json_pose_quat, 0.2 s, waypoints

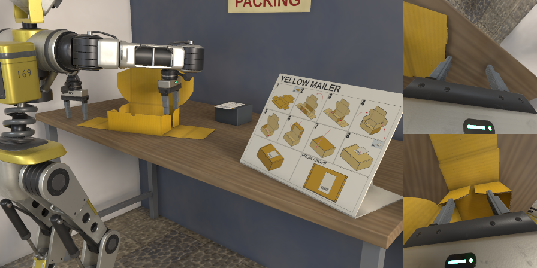R 471 -218 88, 3 0 -100, -99 -13 -3, 74. L 414 236 19, 1 0 -100, -12 99 0, 78. Base. Camera -802 -1037 438, 84 45 -29, 47 -88 -1
{"right": {"position": [0.471, -0.218, 0.088], "rotation": [0.010, -0.752, 0.659, -0.009], "gripper": 0.074}, "left": {"position": [0.414, 0.236, 0.019], "rotation": [0.003, -0.058, 0.998, -0.001], "gripper": 0.078}, "base": [0.000, 0.000, 0.000]}

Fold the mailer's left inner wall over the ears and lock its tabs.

{"right": {"position": [0.471, -0.219, 0.075], "rotation": [-0.001, -0.752, 0.659, 0.000], "gripper": 0.075}, "left": {"position": [0.416, 0.235, 0.007], "rotation": [0.002, -0.056, 0.998, -0.001]}}
